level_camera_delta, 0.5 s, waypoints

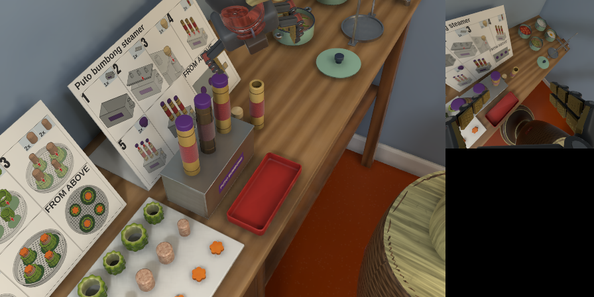R 24 604 733, 12 84 53, 91 -31 28, 131. Camera 964, -5 77 64, 100 6 0

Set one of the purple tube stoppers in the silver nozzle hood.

R487520489505462519439
